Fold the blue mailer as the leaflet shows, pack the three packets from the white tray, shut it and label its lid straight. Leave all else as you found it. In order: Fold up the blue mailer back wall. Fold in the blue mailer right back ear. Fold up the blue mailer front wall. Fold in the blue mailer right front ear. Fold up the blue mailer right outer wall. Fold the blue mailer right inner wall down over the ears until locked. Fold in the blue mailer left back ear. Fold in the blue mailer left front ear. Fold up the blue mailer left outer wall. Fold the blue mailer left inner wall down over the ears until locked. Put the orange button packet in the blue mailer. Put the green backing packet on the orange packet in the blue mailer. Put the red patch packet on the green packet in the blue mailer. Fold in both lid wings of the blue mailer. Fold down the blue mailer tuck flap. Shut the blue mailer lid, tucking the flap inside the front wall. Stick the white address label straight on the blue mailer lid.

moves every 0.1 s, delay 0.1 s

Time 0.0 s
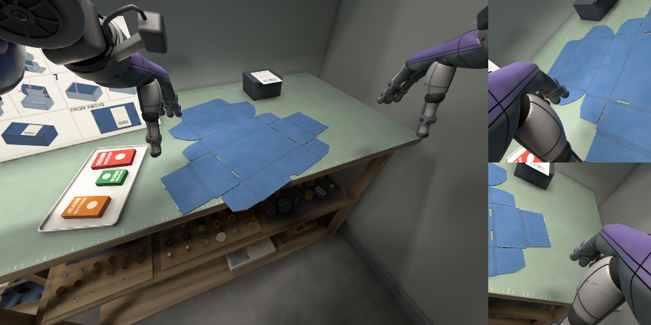C544 R575541335500600500499500600096t515488623i521606624m504606625r487607622e618535266 L467544326500600500501500400096t515512623i521394624m504394625r487393622e398519280 E500544

hold
R500498500 L500498500
R500493500e498498502 L500493500e502502502
R500487499e497494502 L500487499e504501503
R500482499e496489502 L500482499e505497502
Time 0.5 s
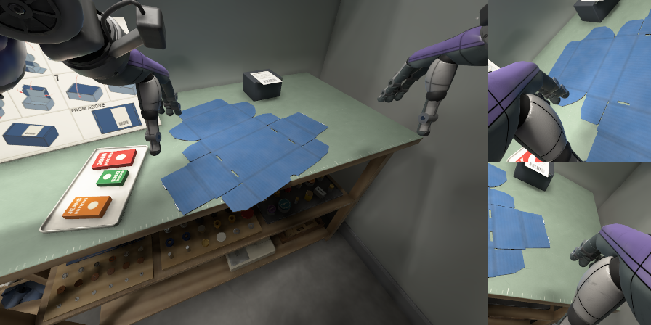C544 R575540336500600500499500600096t515488623i521606624m504606625r487607622e617536267 L467543326500600500501500400096t515512623i521394624m504394625r487393622e399521281 E500544

R500478500e495485502 L500478500e505492502
R500474500e495481503 L500474500501500500500e506487502
R500475500501500500500e495482503 L500475500e505486501
R500477500e496482501 L500477500e504485500
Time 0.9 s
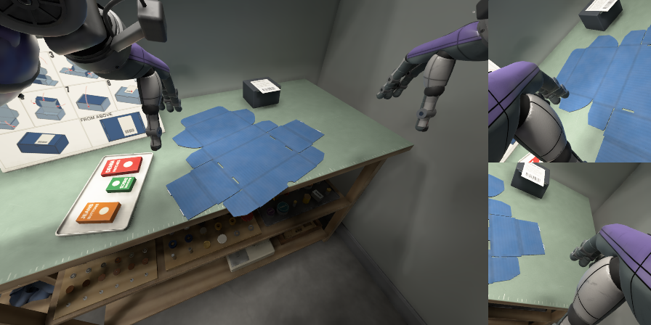C544 R575539338500600501499499600096t515488623i521606624m504606625r487607622e615538271 L467541328500600501501501400096t515512623i521394624m504394625r487393622e401525284 E500544

R500478500e497481501 L500478500e504484500
R500481500e497483501 L500482500e503487500
R500480500e497482501 L500481500e504486500
R500479500e497481501 L500479500e504484500
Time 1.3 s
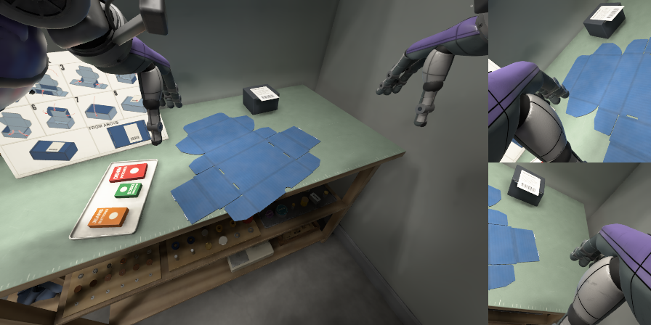C544 R575538340500600501499499600096t515488623i521606624m504606625r487607622e614539273 L467541330500600501501501400096t515512623i521394624m504394625r487393622e403528286 E500544

R500480500e497482501 L500479500e503484500
R500481500e497483501 L500481500e503485500
R500482500e498483500 L500482500e503486499
R500481500e498482500 L500482500e503486499
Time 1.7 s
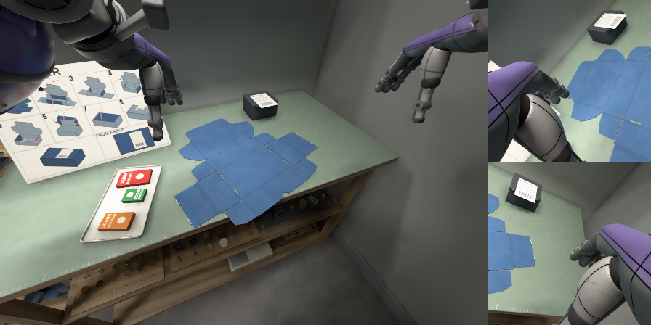C544 R575538342500600501499499600096t515488623i521606624m504606625r487607622e613539275 L467541332500600501500501400096t515512623i521394624m504394625r487393622e404529287 E500544

R500480500e497482500 L500480500e503485499
R500480500e497482500 L500480500e504484499
R500480500e497481499 L500480501e503484499
R500479500e497480499 L500479500e504484499
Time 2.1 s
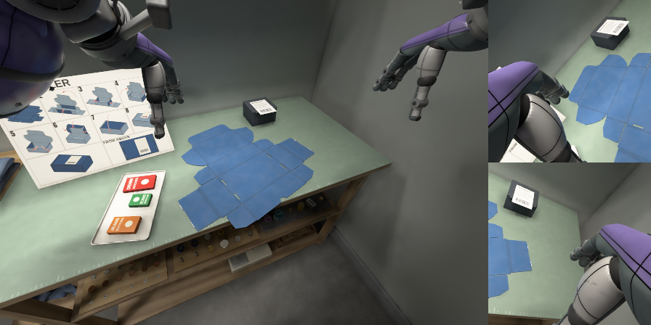C544 R575538344500600501499499600096t515488623i521606624m504606625r487607622e612540277 L467541335500600501500501400096t515512623i521394624m504394625r487393622e405531289 E500544

R500481500e497481499 L500481500e504486498
R500483501e497482498 L500483500e504487497
R500491501499500500500e497486496 L500490500e503491496
Re497493498 L500496501499500500500e504498498
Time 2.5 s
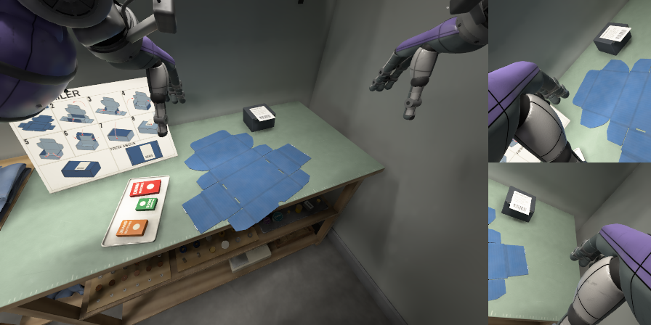C544 R575541347500600501499499600096t515488623i521606624m504606625r487607622e610542279 L467543337500600501501501400096t515512623i521394624m504394625r487393622e407536291 E500544

R500501500 L500502501e503503500
Le502503502
R500498500
hold
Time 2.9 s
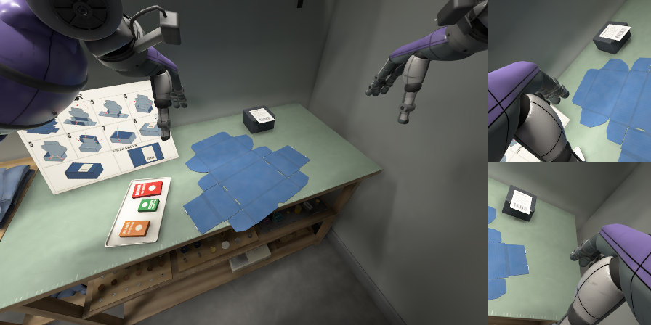C544 R575542347500600500499500600096t515488623i521606624m504606625r487607622e610543279 L467545338500600500500500400096t515512623i521394624m504394625r487393622e408537291 E500544

hold
B500499501
B501495505
B502489510
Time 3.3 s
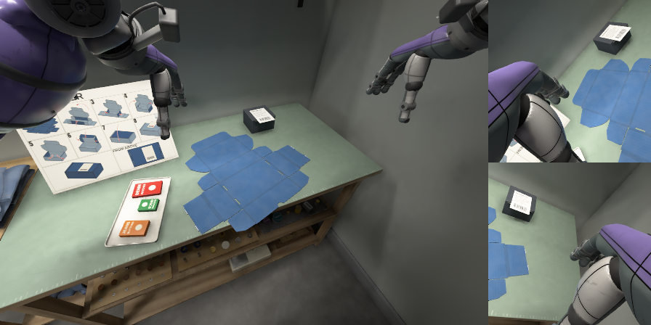C544 R575542347500600500499500600096t515488623i521606624m504606625r487607622e610543279 L467544338500600500500500400096t515512623i521394624m504394625r487393622e408537292 E500544

B503484515
B504480519
B505475523
B505472527
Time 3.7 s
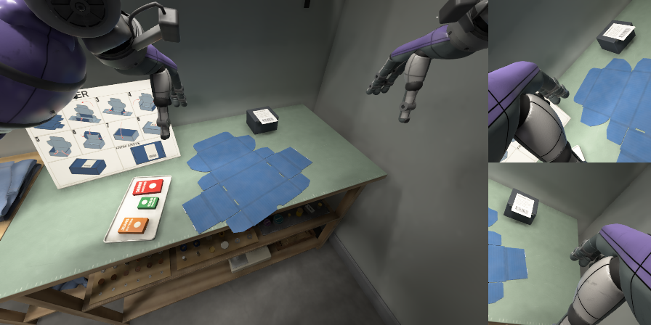C544 R575542347500600500499500600096t515488623i521606624m504606625r487607622e610543279 L467544338500600500500500400096t515512623i521394624m504394625r487393622e408537291 E500544

B506469530
B507466532
B507464534
B507463536
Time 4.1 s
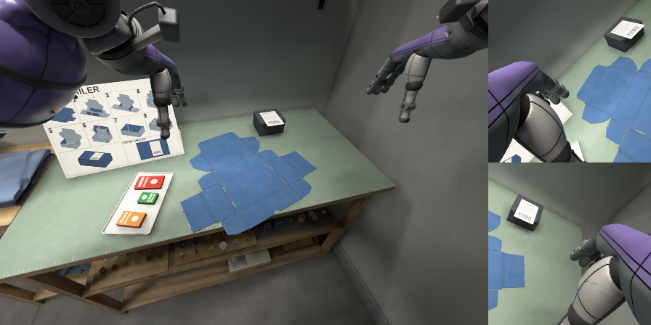C544 R575542347500600500499500600096t515488623i521606624m504606625r487607622e610543279 L467544338500600500500500400096t515512623i521394624m504394625r487393622e408537291 E500544

B507463536
B507464535
B507465534
B507467531
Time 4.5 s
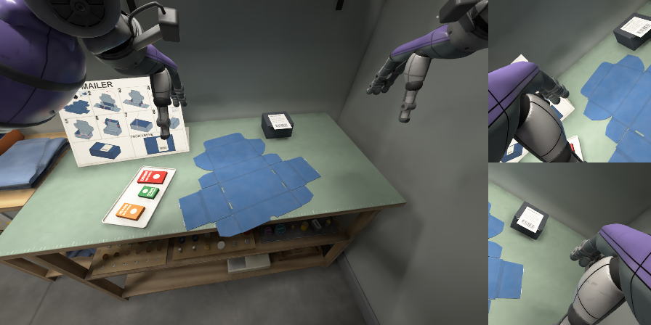C544 R575542347500600500499500600096t515488623i521606624m504606625r487607622e610543279 L467544338500600500500500400096t515512623i521394624m504394625r487393622e407537291 E500544

B506469529
B506472526
B505477523
B503482518
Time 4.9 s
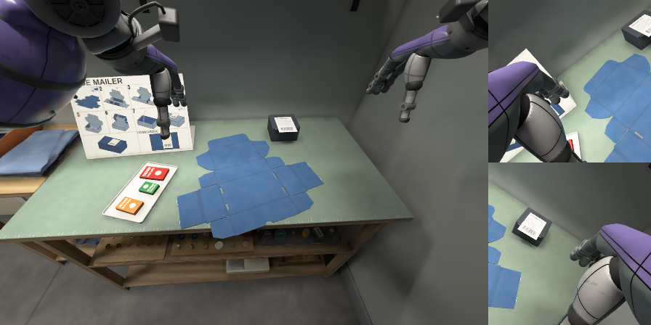C544 R575542347500600500499500600096t515488623i521606624m504606625r487607622e609543279 L467544338500600500500500400096t515512623i521394624m504394625r487393622e407537291 E500544

B502487513
B501491508
hold
hold
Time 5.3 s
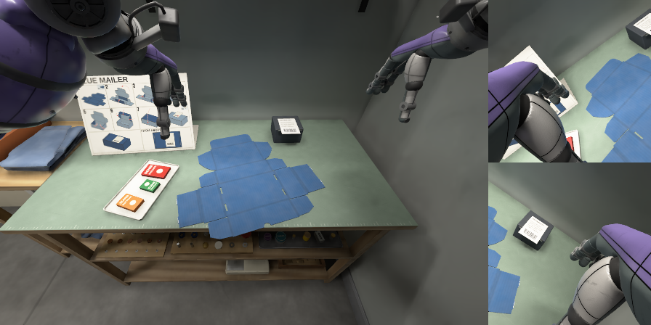C544 R575542347500600500499500600096t515488623i521606624m504606625r487607622e610543279 L467544338500600500500500400096t515512623i521394624m504394625r487393622e407537291 E500544

hold
hold
hold
hold
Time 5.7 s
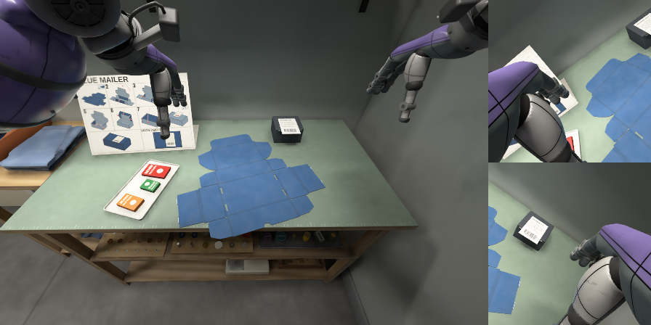C544 R575542347500600500499500600096t515488623i521606624m504606625r487607622e610543279 L467544338500600500500500400096t515512623i521394624m504394625r487393622e408537291 E500544

E500505
E501516
E501525
E501523
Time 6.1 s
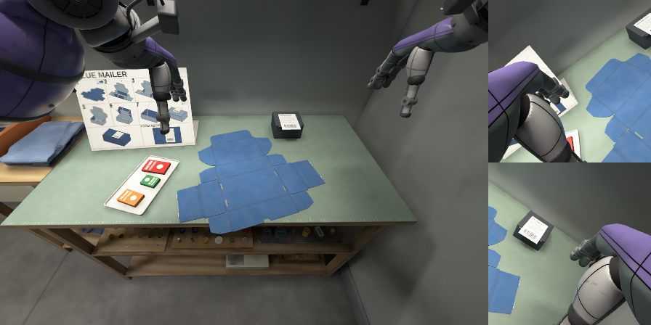C547 R575541348500600500499500600096t515488623i521606624m504606625r487607622e610542280 L467544339500600500500500400096t515512623i521394624m504394625r487393622e408536292 E500547

hold
hold
hold
hold
hold
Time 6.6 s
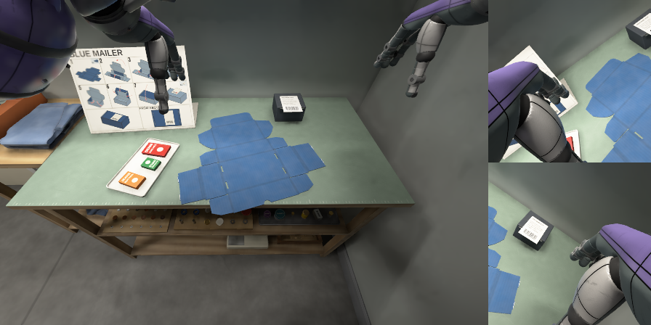C549 R575540349500600500499500600096t515488623i521606624m504606625r487607622e610542280 L468543340500600500500500400096t515512623i521394624m504394625r487393622e408536293 E500550

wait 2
L501503502
L502512509499498499500
L505527518499495497500e508521501
L507544525498493496500e513533501
L507559529498492497500e515542498
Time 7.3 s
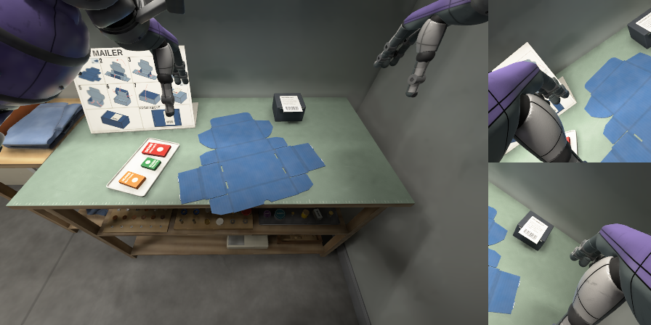C549 R575540349500600500499500600096t515488623i521606624m504606625r487607622e610542280 L469551345503600499505499400096t515512623i521394624m504394625r487393622e411544294 E500550

L506571527498491498500e517546494
L504579522498490499500e518549489
L503580514498491501500e518547485
L502575506498493503500e516542483
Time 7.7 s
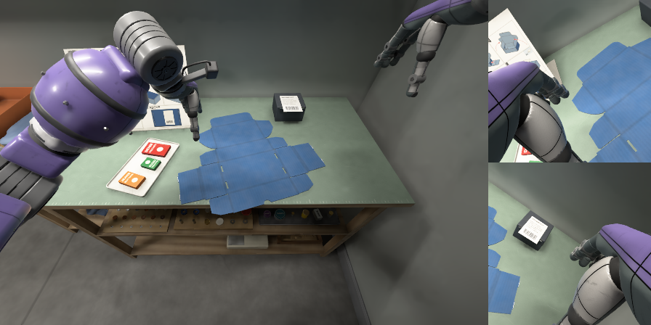C549 R575540348500600500499500600096t515488623i521606624m504606625r487607622e610542280 L471581355506600495518494402096t515512623i521394624m504394625r487393622e418563290 E500550

L500560500499495504500e513532484
L500542497500496503500e508522487
L500522498e504511493
hold
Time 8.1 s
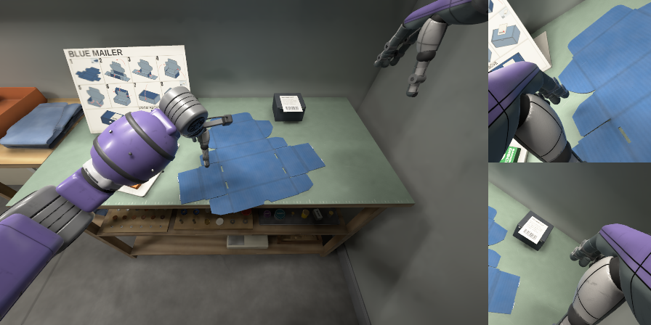C549 R575540349500600500499500600096t515488623i521606624m504606625r487607622e610542280 L472604355502600493525493403096t515512623i521394624m504394625r487393622e422573285 E500550

L500500500500500500500
L500500500
hold
R499502502
R493511511499498501500
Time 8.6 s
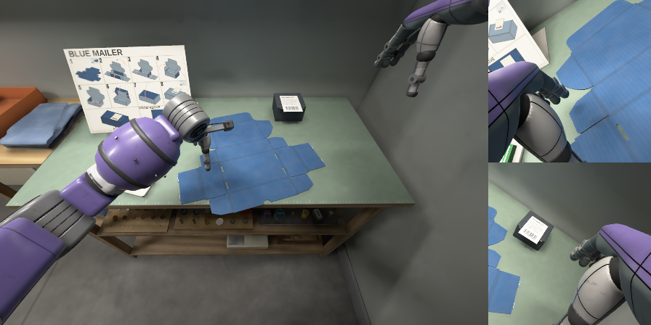C549 R575540349500600500499500600096t515488623i521606624m504606625r487607622e610542280 L472605355502600493525493403096t515512623i521394624m504394625r487393622e422573285 E500550

R484528526498494502500
R473548540498491503500
R463567548498489503500
R455583547498487501500
